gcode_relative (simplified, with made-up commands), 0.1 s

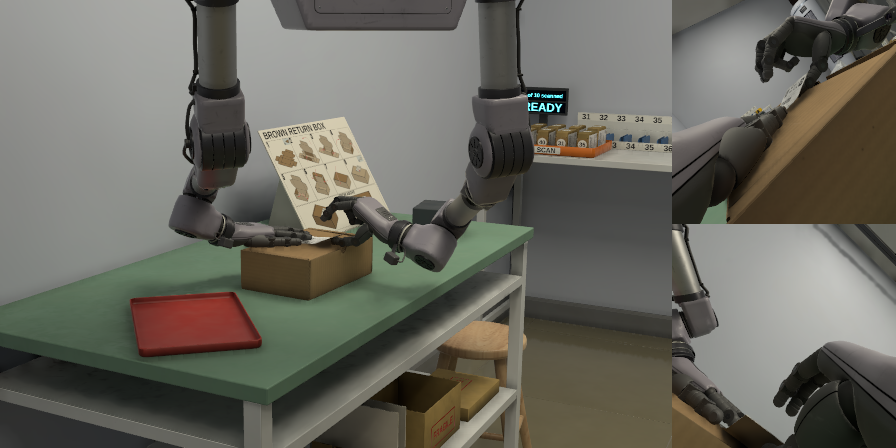R 427 -75 964, 69 62 -39, 29 26 92, 35, tips 15 21 124, 23 70 126, 5 70 126, -11 40 66, -27 37 59. L 461 41 873, 15 -41 -90, -30 85 -44, 31, tips 57 -104 74, 30 -144 96, 5 -154 101, -20 -145 97, -44 -122 86. Base. Camera -1433 476 1379, 94 -28 -21, -29 -96 0

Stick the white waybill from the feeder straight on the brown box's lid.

T1 G91 G1 X-0.6 Y-0.3 Z2.8 A-0.9 B0.6 C0.0 S44.9
T2 G91 G1 X0.0 Y0.0 Z0.0 A0.0 B0.0 C0.0 S15.3
T2 M100 (thumb) -1.6 0.1 -0.1
T2 M100 (index) 0.0 0.8 1.0
